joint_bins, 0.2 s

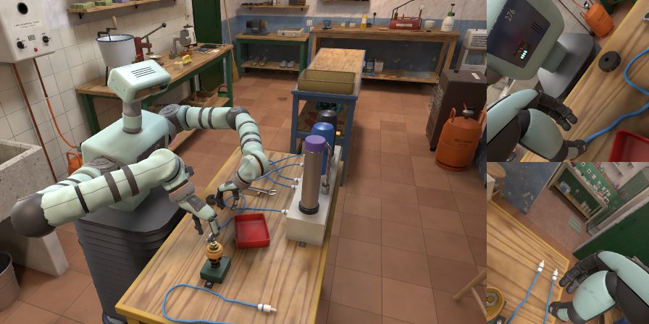R joints 104 100 -71 126 -128 95 -141, 473 -318 1073, 0 0 -100, 97 -26 0, 23, tips 13 22 104, 18 57 105, 3 57 105. L joints 111 22 -88 68 -76 113 22, 430 -58 957, 0 -13 -99, 100 -5 0, 22, tips 13 -22 104, 20 -57 105, 5 -57 105. Torso joints 192. Base. Camera 772 -902 1662, -27 82 -50, 95 31 -2

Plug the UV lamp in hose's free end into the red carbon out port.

128 128 128 128 128 128 128 71 128 128 128 128 128 128 128 128 128 133 114 122 126 122 138 106 71 128 128 128 128 128 128 128 128 128 128 128 128 128
